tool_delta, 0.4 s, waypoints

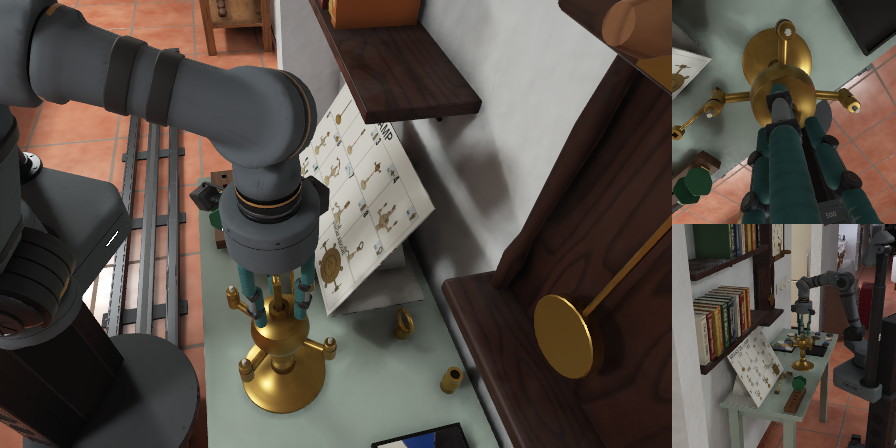R -50 514 310, 0 100 1, 26 1 -97, 44. Base. Camera 726, 4 75 66, 100 -5 0

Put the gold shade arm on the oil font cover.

R499444493500500485500
